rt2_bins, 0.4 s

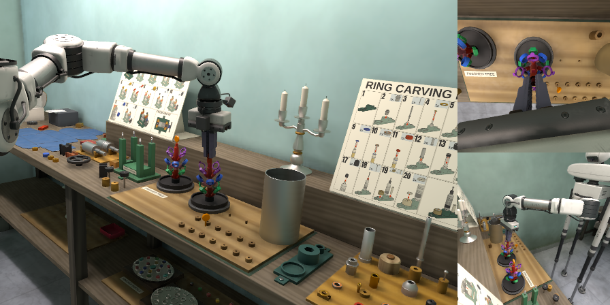R 782 -82 172, 9 0 -100, 14 -99 1, 8. Camera -34 -705 461, 80 54 -27, 58 -81 7

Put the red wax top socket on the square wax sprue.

0 128 128 124 129 126 128 242
